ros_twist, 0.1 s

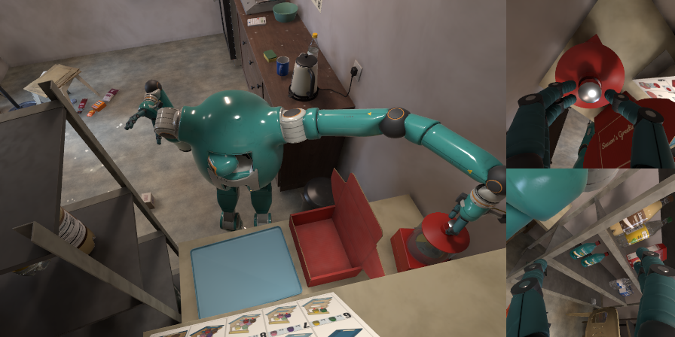R 1 -374 301, 97 5 -23, 22 -47 86, 126, tips 0 -75 146, 12 74 147, -12 74 147. L 356 710 309, 1 0 -100, 81 -59 1, 41, tips 0 29 145, 12 -29 147, -12 -29 147. Base. Camera 764 181 1132, -58 -9 -81, -8 100 -6

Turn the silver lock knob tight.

right_twist: {linear: {x: 0.000, y: 0.000, z: 0.000}, angular: {x: 0.00, y: 0.00, z: 0.00}}
right_gripper: {position: 0.126}
right_thumb: {thumb_x: 0.000, thumb_y: 0.000, thumb_z: 0.000}
right_index: {index_x: 0.000, index_y: 0.000, index_z: 0.000}
right_middle: {middle_x: 0.000, middle_y: 0.000, middle_z: 0.000}
left_twist: {linear: {x: 0.006, y: -0.004, z: -0.006}, angular: {x: 0.00, y: 0.02, z: 2.17}}
left_gripper: {position: 0.041}
left_thumb: {thumb_x: 0.000, thumb_y: 0.000, thumb_z: 0.000}
left_index: {index_x: 0.000, index_y: 0.000, index_z: 0.000}
left_middle: {middle_x: 0.000, middle_y: 0.000, middle_z: 0.000}
cmd_vel: {linear: {x: 0.000, y: 0.000}, angular: {z: 0.00}}
